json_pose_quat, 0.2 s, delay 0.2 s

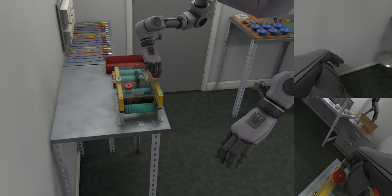R 264 -246 176, 0 0 -100, 9 100 0, 15, tips 14 26 124, 22 67 125, 5 45 62, -12 43 55, -28 40 51. L 355 387 285, 0 0 -100, -100 0 0, 96, tips 15 12 123, 26 -105 124, 5 -106 125, -16 -106 122, -40 -102 103. Base. Camera 840 729 836, -39 -71 -58, -88 47 2
{"right": {"position": [0.264, -0.246, 0.176], "rotation": [0.002, -0.047, -0.999, 0.001], "gripper": 0.015, "thumb": [0.014, 0.026, 0.124], "index": [0.022, 0.067, 0.125], "middle": [0.005, 0.045, 0.062], "ring": [-0.012, 0.043, 0.055], "little": [-0.028, 0.040, 0.051]}, "left": {"position": [0.355, 0.387, 0.285], "rotation": [0.000, 0.707, -0.707, 0.000], "gripper": 0.096, "thumb": [0.015, 0.012, 0.123], "index": [0.026, -0.105, 0.124], "middle": [0.005, -0.106, 0.125], "ring": [-0.016, -0.106, 0.122], "little": [-0.040, -0.102, 0.103]}, "base": [0.000, 0.000, 0.000]}

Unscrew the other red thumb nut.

{"right": {"position": [0.265, -0.246, 0.176], "rotation": [0.001, -0.043, -0.999, 0.001], "gripper": 0.017, "thumb": [0.014, 0.024, 0.124], "index": [0.022, 0.068, 0.125], "ring": [-0.012, 0.043, 0.056], "little": [-0.027, 0.040, 0.051]}}
